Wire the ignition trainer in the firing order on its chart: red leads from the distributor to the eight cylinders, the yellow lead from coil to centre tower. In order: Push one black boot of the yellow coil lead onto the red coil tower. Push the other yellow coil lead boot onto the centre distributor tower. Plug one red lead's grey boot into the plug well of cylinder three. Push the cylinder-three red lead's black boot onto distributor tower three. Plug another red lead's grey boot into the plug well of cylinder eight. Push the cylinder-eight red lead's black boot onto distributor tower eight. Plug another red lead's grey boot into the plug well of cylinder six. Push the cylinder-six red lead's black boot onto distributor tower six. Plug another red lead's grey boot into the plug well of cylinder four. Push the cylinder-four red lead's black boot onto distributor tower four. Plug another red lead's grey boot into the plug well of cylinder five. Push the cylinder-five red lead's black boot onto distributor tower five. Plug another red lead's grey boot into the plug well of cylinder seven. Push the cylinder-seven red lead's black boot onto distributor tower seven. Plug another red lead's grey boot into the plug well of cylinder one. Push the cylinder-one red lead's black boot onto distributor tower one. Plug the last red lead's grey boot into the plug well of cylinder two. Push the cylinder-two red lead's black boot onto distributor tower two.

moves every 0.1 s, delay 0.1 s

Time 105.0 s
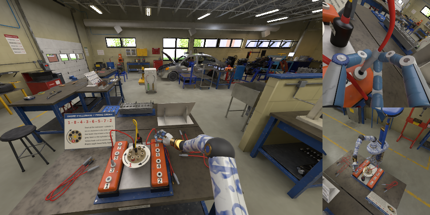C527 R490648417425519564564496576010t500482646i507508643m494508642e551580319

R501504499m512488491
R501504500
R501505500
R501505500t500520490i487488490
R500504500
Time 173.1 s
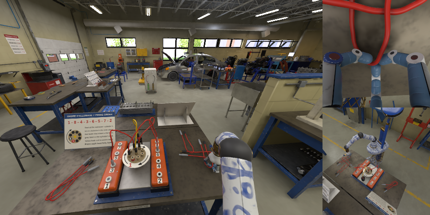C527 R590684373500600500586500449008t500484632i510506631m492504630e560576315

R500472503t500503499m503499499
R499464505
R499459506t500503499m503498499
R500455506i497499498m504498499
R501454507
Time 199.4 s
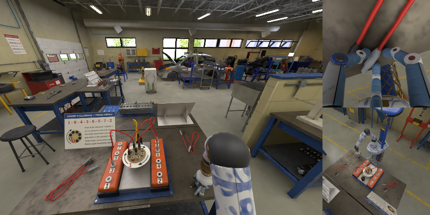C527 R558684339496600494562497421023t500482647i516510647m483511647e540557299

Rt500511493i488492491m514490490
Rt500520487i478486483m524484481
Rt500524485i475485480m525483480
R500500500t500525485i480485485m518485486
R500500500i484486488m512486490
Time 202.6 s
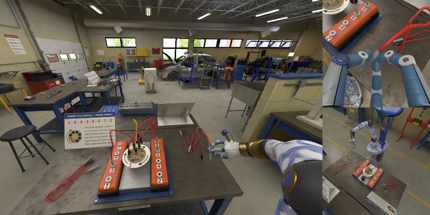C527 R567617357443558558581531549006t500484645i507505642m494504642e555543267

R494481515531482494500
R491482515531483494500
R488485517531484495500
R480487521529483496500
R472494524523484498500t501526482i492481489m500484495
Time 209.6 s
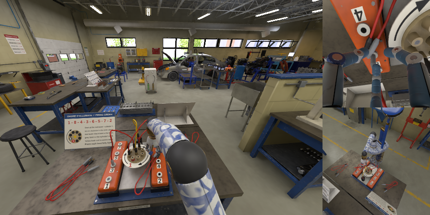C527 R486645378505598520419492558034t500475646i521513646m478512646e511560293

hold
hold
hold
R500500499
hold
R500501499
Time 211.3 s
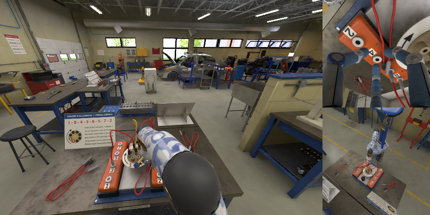C527 R482644352507599511460492592034t500475646i521513646m478512646e511551277

R480512463496527504500
R479516468497525504500
R479522475497522503500
R480527481497520503500
R481530485498518503500e481510500
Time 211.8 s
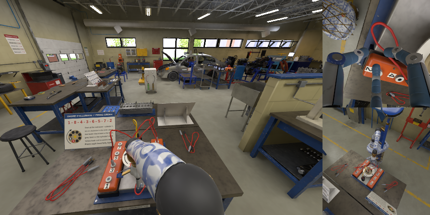C527 R471652333504600503507496600034t500475646i521513646m478512646e507550271

R482528486498517503500
R489517491499510502500
R496506497
R500500500500500501500
hold
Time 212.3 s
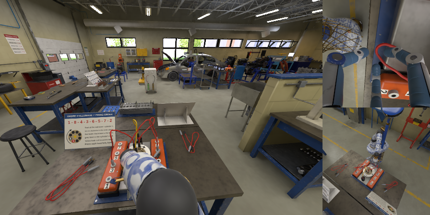C527 R464663327501600500530500596034t500475646i521513646m478512646e500554271

Rt500499500
Rt500491503i507504503m493504503
Rt500473505i523513505m477513505
Rt500455503i539522503m461522503
Rt500456498i542524497m459524497
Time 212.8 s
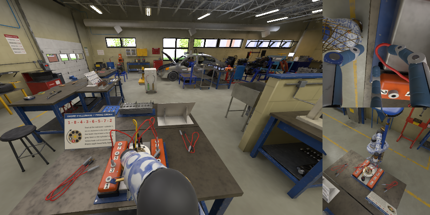C527 R464663327500600500529500596081t500450652i541524652m459524652e501554272

Rt500471496i530517495m470517495
Rt500483495
Rt500492498
hold
Rt500499500
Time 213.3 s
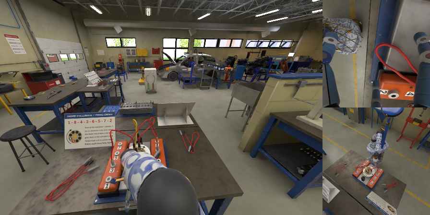C527 R464663328500600500529500596142t500417647i571541647m429541647e501554272

Rt500512500i495497500m505498500
R500502500t500513500i491494500m510495500
R500503500500499500500t500511500i491495500m510495500
R501504501t500508499i491495499m509495499
R501504501500499500500t500506499i491495499m509495499
R501504500500499500500t500505500i491495500m509495500
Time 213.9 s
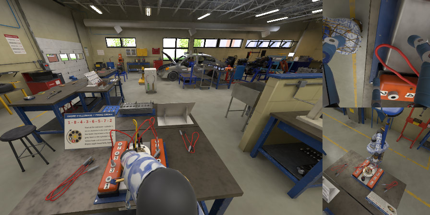C527 R464664328500600500529500596119t500433647i559534647m442534647e500555272

R500503500500499500500t500505500i490494500m510494500
R500503500500499500500t500507500i490494500m510494500
R501503501500499500500t500508500i490494500m510494500
R501504501500499500500t500508500i490494500m510494500
R500504500500499500500t500508500i490494496m510494496
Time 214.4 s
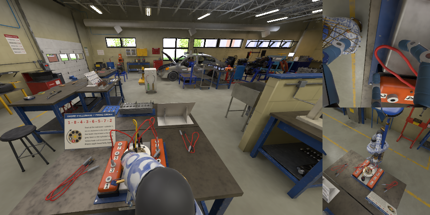C527 R465666328500600500527500596090t500442647i544525647m456526647e500556273

R500503500500499500500t500508500i490494492m510494492
R500503500500499500500t500508500i489494488m510494488
R501503501500499500500t500510497i489494489m510494489
R501504501500499500500t500512492i490494493m510494493
R501504500500499500500t500512489i491495497m510494497
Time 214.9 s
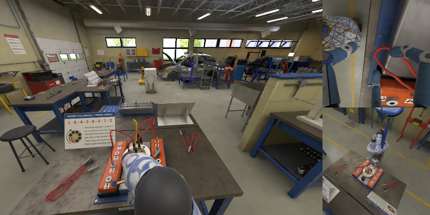C527 R465668328500600500525500597056t500456645i527516634m472516634e499556274

R500503500500499500500t500512489i495497499m505497499
R500503501500499500500t500510493i495497500m504497500
R500503501500499500500t500508497m503498500
Rt500506499
Rt500505500
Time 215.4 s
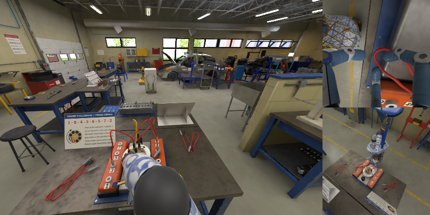C527 R465670328500600500523500597032t500473633i519511633m481511633e498557275

R501499500t500504500
Rt500503499i498499499m501499499
Rt500504498i495497497m505498497
Rt500501500i499499500m501500500
R500500501i501501501m499501501
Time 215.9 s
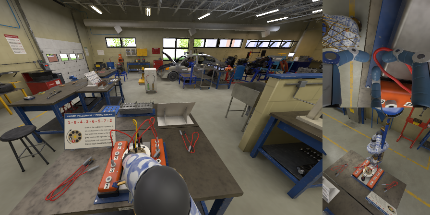C527 R465670329500600500523500597025t500478632i517510632m483510632e498557275

hold
hold
hold
R500499499504512502500
R501500498509523503500
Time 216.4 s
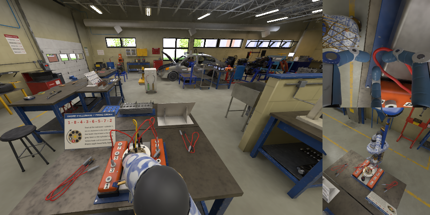C527 R465670329500600500525500597026t500479632i518510633m482510632e499556274

R501500496511528503500
R501500496511529503500
R500500497511530503500
R500500497512529503500
R500500497512529502500
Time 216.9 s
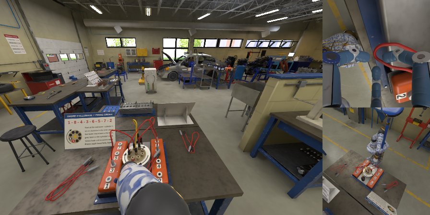C527 R465670328499598519570487570026t500479632i518511633m482511632e495555261

R500501497511529503500
R500501498510527503500e477514467
R500502499510524502500e479515472
R500506500506515501500
R501511503
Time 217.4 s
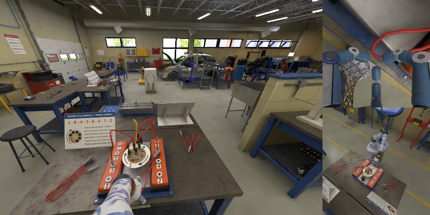C527 R465671327508593535594482528026t500479632i518511633m482511632e486561249

R502514504501501500500
R501513504
R501513503
R501511504
R501507502
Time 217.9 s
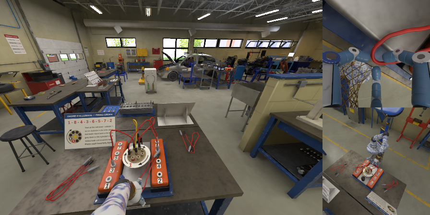C527 R466677329509593536595481525026t500479632i518511633m482511632e483564251

hold
hold
hold
R500500500t500503500i498498500m502499500
Rt500505500i496497500m504498500
Rt500505500i496497500
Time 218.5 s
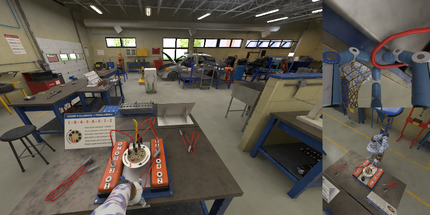C527 R466679329508593536595481525022t500481632i516509633m483510632e482565252

Rt500504500i495498500m504497500
Rt500504500i495498500m504497500
Rt500504500i495498500m504497500
Rt500504500i496497500m504498500
Rt500504500i496497500m505498500
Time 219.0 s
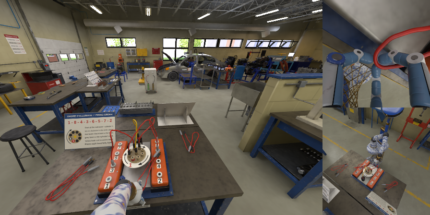C527 R466679329508593536595481525010t500486633i510506633m488507633e482565252

Rt500505500i495497500m505497500
Rt500503499m505497499
Rt500502498i497498497m503498497
Rt500505496i494496495m507496495
Rt500506496i493495494m508496494
R500499500
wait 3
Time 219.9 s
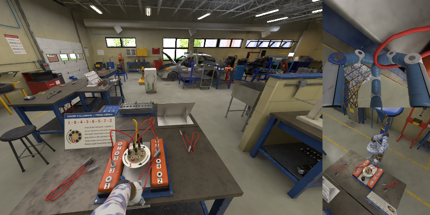C527 R466678329508593536595481525007t500488633i509505634m490506633e482565252

R500499500
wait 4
Re504497505
hold
R502494500e508493505
R503487501
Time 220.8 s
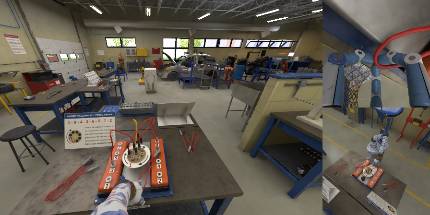C527 R466678329509593536595481525007t500488633i509505634m490506633e484563253

R504482503
R505481503
R507476504500501500500
R509469506500502501500
R512463509500503501500
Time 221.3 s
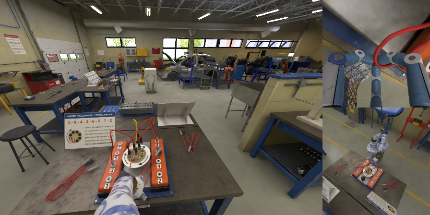C527 R469668331508593536595482525007t500488633i509505633m490506633e489558252

R514460510500504501500e529481501
R515459510500504502500i493496496e532481503
R516457511500504502500e531483501
R516457512500504502500e527486500
R516457515500505502500e526489501
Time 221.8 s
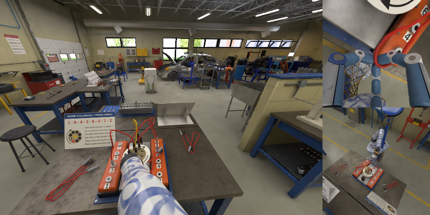C527 R476646336507593536597486519007t500488633i509505633m490506633e505548252

R518458518501506502500e523491503
R520458521501507503500
R521459522500508503500
R521459523500508503500
R520460523501507503500
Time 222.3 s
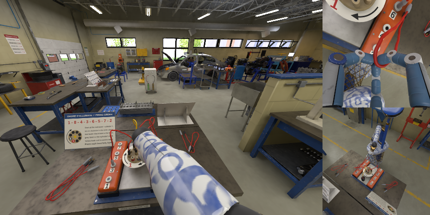C527 R487622348505593535600492505007t500488633i509505633m489505634e519543255

R520460523501507503500
R519462522501509504500
R518465522501510505500
R517468523501510505500
R517469523501511505500
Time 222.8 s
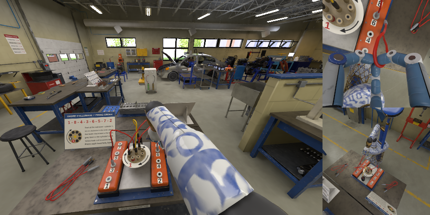C527 R497602359503593536599501489007t500488633i509505633m489505634e519543260

R518473521501511505500
R521477518501511506500
R525488512501511506500
R529500506501511506500
R532508501501512506500
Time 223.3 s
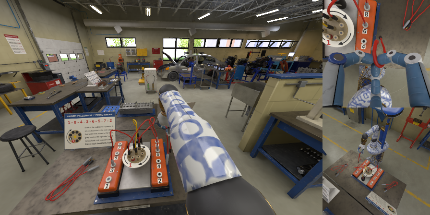C527 R509594367501593536595511470007t500488634i509505633m489505634e520544264

R533511500501512506500e513495494
R533512499501512506500e512496494
R533512499501512506500
R533512499501512506500
R533512499501512506500
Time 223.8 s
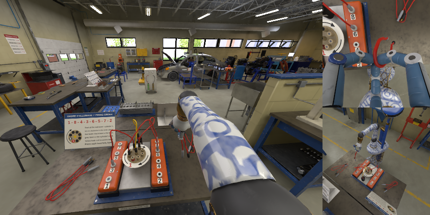C527 R526600367498593537584522450007t500488633i509505633m489505634e526542262

R524509499501508504500
hold
R501500500500501500500
hold
hold
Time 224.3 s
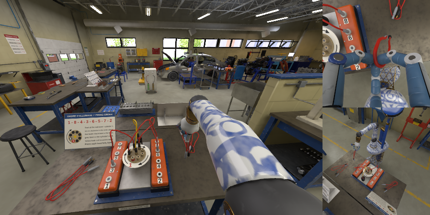C527 R532603367497592538579526444007t500488633i509505633m489505634e529542262

hold
hold
hold
hold
hold
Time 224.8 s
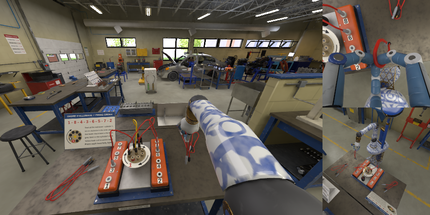C527 R532603367497592538579526444007t500488633i509505633m489505634e529542262

hold
hold
hold
hold
hold
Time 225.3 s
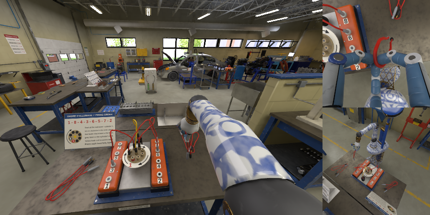C527 R532603367497592538579526444007t500488633i509505633m489505634e529542262

R504513496500501500500
R508527493500502501500
R510533492500503501500
R510533493500503501500
R513533496498502500500
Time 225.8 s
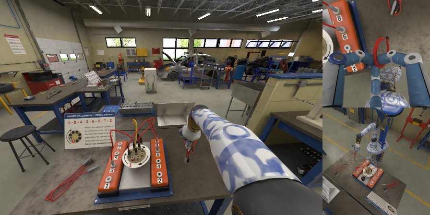C527 R536615364497592538577527441007t500488633i509505633m489505634e531541261

R519533500494501500500
R525532506492500500500
R531531510491500500500
R538529512491500499500
R542527513492500499500
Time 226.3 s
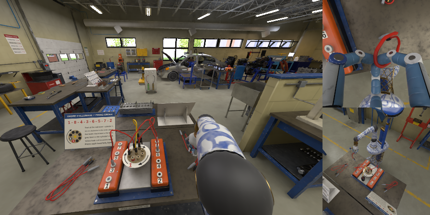C527 R547630366498596527576519438006t500488633i509505633m490505633e524546274

R543527513493500499500
R543528513493500499500
R541531512494500499500
R538535512494500500500
R535538511494500500500e514531539
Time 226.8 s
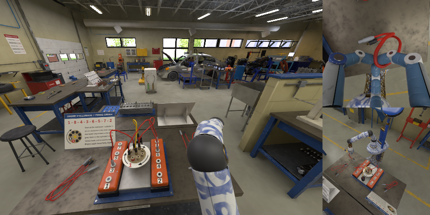C527 R571648373499599512576509436006t500488633i509505633m490505633e529561302

R534539511495500499500
R532539510495500499500
R530538509496500499500m507497496
R527537508497500499500
R524535508498500499500
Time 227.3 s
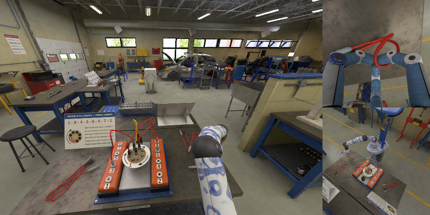C527 R586667377499600502576502436006t500489633i509505633m490505633e537575316

R520533507498500499500
R516531505
R511528504
R508525502
R505516501
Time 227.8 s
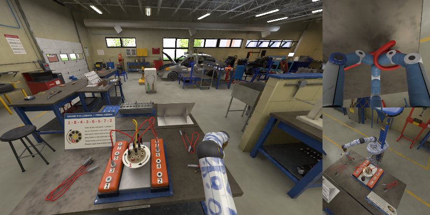C527 R596684380500600499576500436005t500489633i509505633m490504633e546590325

hold
hold
hold
hold
Rt500503498i495497497m505499497
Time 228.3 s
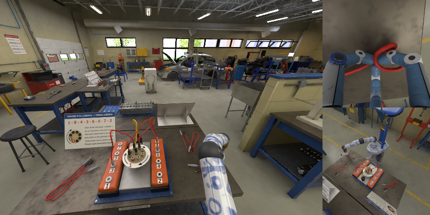C527 R596685380500600500576500436005t500489633i509505633m490504633e547591325

R499500500t500496500i502502499m498502499
Rt500489500i510506500m491507500
Rt500487500i513508500m488508500
hold
hold
hold
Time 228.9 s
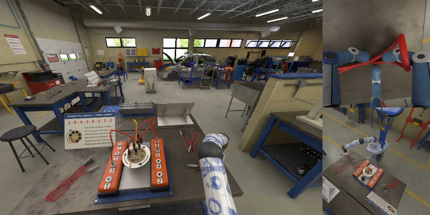C527 R596686380500600500576500436031t500476633i520512632m480512632e546591325

hold
hold
hold
hold
R499499500
hold
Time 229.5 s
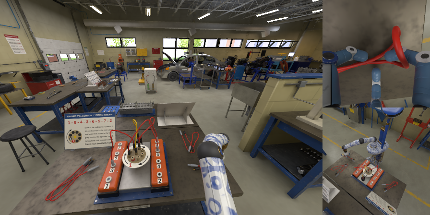C527 R596686380500600500576500436034t500475632i522513632m478512632e546590325

hold
hold
R499499500
R500494500
R503487501
R503480501
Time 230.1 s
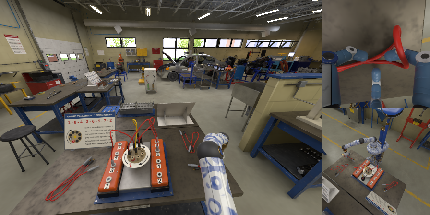C527 R596683380500600500576500436034t500475632i522513632m478512632e546589324

R499474499
R490470497
R480467494e481480489
R472470492
R464476490
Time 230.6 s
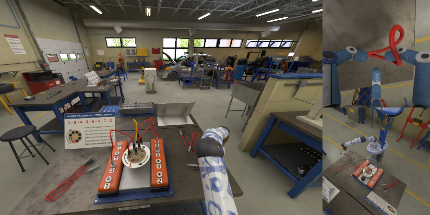C527 R589667378500600501576500435034t500475632i522513632m478512632e539579319

R460481488
R458483487
R467487490
R483494495
hold
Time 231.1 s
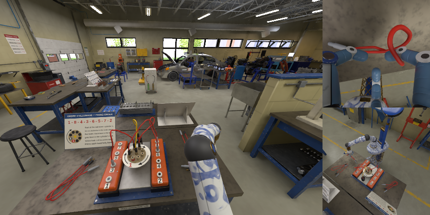C527 R572660373500600501576500436034t500475632i522513632m478512632e528570311

hold
hold
hold
R508510502
R516521504
R519527506
